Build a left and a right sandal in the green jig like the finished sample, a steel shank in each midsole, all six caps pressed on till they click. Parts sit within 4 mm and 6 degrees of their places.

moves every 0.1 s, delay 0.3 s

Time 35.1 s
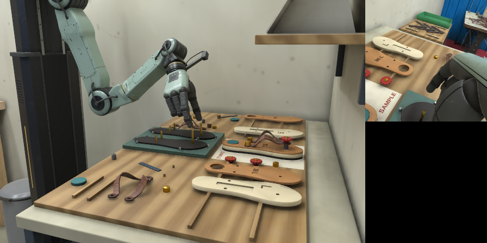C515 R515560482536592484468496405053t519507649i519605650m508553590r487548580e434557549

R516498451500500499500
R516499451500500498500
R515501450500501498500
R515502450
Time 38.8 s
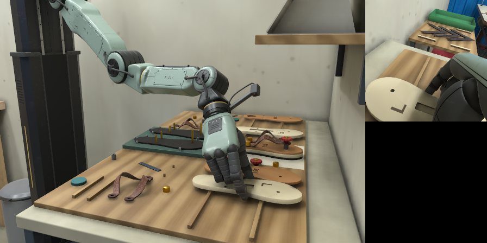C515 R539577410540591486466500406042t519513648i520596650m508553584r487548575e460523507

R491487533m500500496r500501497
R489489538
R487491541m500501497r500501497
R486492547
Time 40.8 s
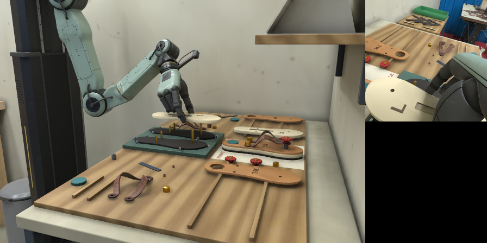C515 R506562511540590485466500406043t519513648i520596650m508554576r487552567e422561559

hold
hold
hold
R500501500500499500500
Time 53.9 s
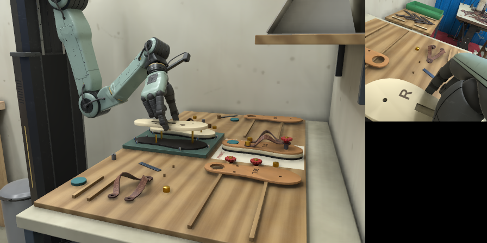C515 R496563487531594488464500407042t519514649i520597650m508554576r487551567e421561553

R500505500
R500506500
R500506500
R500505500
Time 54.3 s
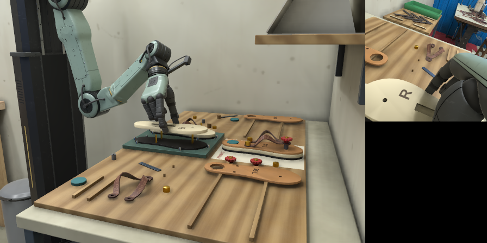C515 R496566487531594487464499407042t519514649i520597650m508554576r487551567e420561554

R500505500
R500505500
R500505500
R500505500
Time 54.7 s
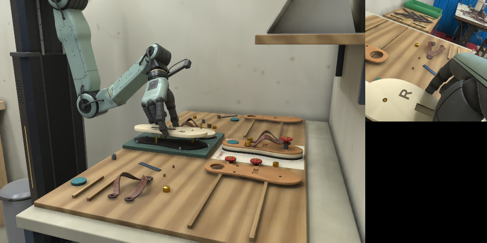C515 R496569487531594487464499407042t519514649i520597650m508554576r487551567e419562555

R500506500
R499506500t502511499
R499505500
R500505500
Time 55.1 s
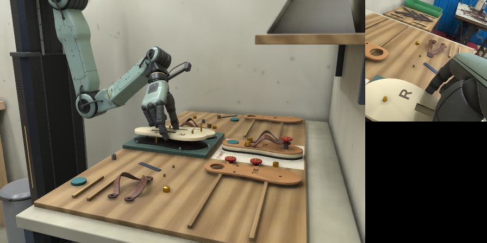C515 R496571487531594487464499407042t519514649i520597650m508554576r487551567e418562555

R500505500
R500505500
R500505500
R500504500
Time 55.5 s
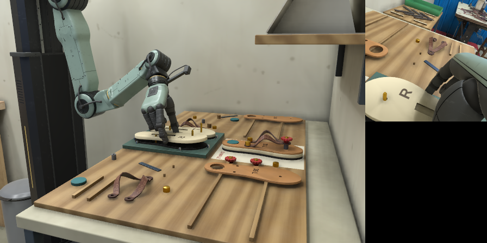C515 R495573487531594487464499407042t520514648i520597650m508554576r487551567e416562556

R500503500
hold
hold
Rt500510500i500490500
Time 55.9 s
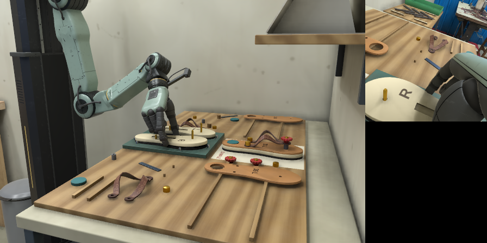C515 R496575487531594487464499407042t520514648i520597650m508554576r487551567e416562556

R500499500t500504500i500496500
Rt501500500i501500500
Rt501500500i500501500
Rt500499500i500501500
R500499500
R500493500t500499500i500501500
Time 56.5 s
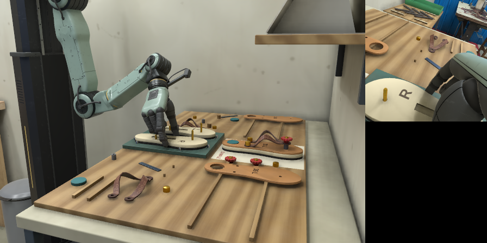C515 R496575487531594487464499407044t520513649i520598650m508554576r487551567e416562556

R500487500t500498500i500502500
R500484500t500496500i500504500m500499503r500499502
R500484500m500499507r500499506
R500491500t500498500m500500507r500497508
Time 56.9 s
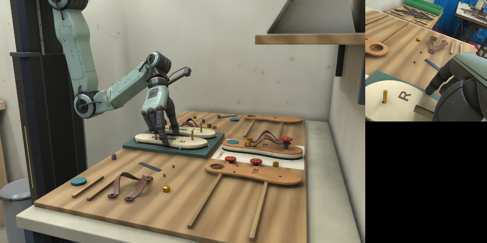C515 R495573487531594487464499407046t520512649i519600650m508554576r487551567e417562556

Rm500500507r500498508
Rm500500507r500499506
hold
Rr500500502
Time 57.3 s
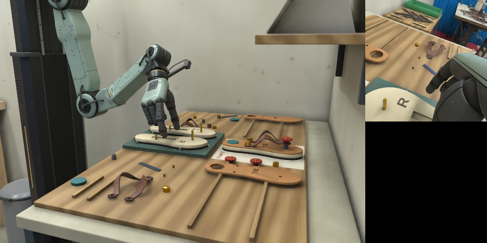C515 R496568487531594487464499407050t520509649i519603650m508553584r487548576e419562555

Rt500498500i500504500
Rt500491501i500511501
Rt499484500i500515500m500500501
Rt500482498i501515498
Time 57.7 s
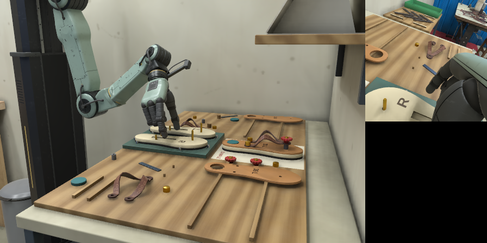C515 R496568487531594487464499407051t520508649i519604650m508553589r487548579e419562555

Rt500488498i501510498
hold
hold
hold
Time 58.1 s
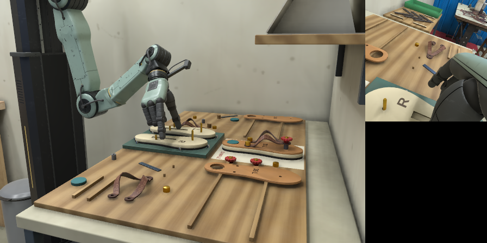C515 R496568487531594487464499407080t520489648i520623649m508553590r487548579e419562555

hold
R498497492502502501500t500506501i499499500
R495494483503505503500t500509501i499496501
R493495473505508505500t500511501i500493501
R491498465506510507500t500511500i500490501
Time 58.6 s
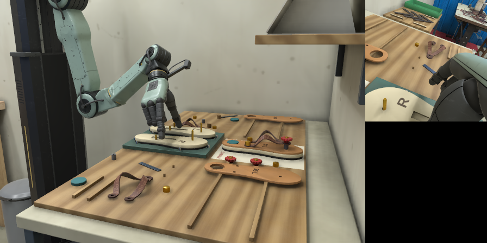C515 R495567485529595488462500408078t520491648i520624649m508553590r487548579e420561554

R489501460506511508500t500511500i500490500
R488503457506512509500t500511500i500490500
R488506457506513509500t500509497i500490500
R489509458505512509500t500510490i500490496
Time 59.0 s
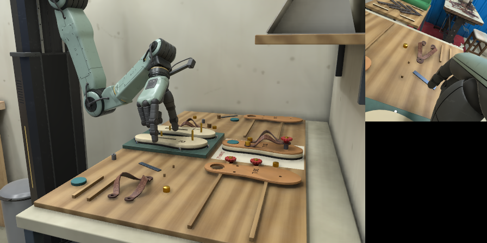C515 R491567471519598492450503414060t520504649i519613650m508553590r487548579e431557544

R490513463504510508500t501511483i500490490
R492517470502509507500i501491486
R495517481501506505500t501505490i502491485
R498515491t501506496i502491491
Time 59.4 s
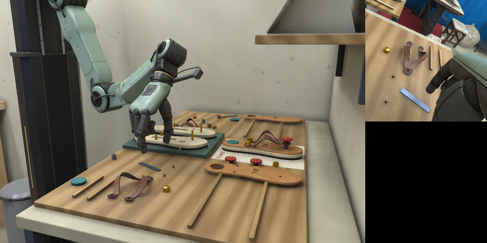C515 R486571453505600499435503424038t520518639i520598645m508553590r487548579e440550530

R499509498t501509498i502491496
Rt501510499i501490499
Rt500506500i501490500
Rt500503500i500495500
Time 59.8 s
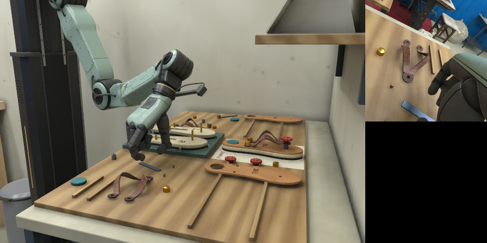C515 R484578448500600500431500428023t522527629i522586631m508553590r487548579e441548527

Rt500504500i500496500
Rt500497499i500498499
R500500500t500497500i500499500
Rt500501500i500499500e500496500
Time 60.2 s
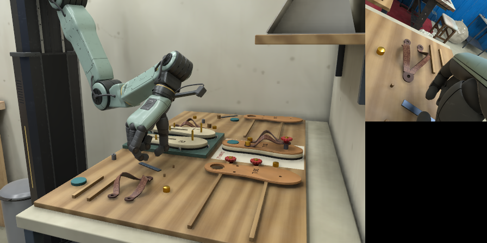C515 R484578448500600500431500428011t522535629i523576631m508553590r487548579e441548527

R500501500t500504500e499492501
Rt500505500e498490502
Rt500501499i500499499e498488502
Rt501502499i501496499m500500498r500500498e497486502
